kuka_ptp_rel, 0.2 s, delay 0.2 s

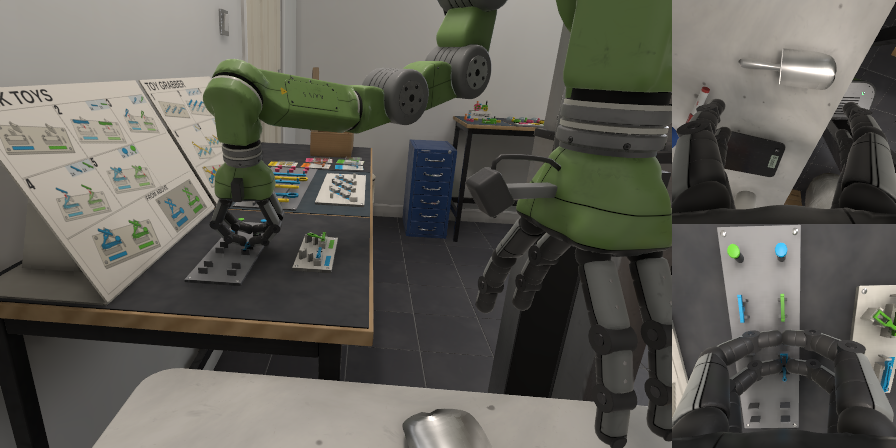R joints -25 7 56 35 121 133 -11, 514 -38 820, -6 -20 -98, -97 26 0, 0, tips 18 -8 130, 18 5 130, -18 9 132, -18 -10 131. L joints 50 -43 91 69 111 159 151, 290 443 917, 0 0 -100, 0 -100 0, 126, tips 18 74 147, 18 -74 147, -18 -74 147, -18 74 147. Torso joints 688. Base. Camera 514 687 1108, -19 -92 -34, -98 19 4

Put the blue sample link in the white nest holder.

R: PTP_REL {A1 -0.13, A2 -0.79, A3 2.42, A4 -0.55, A5 -1.47, A6 1.93, A7 -1.91}
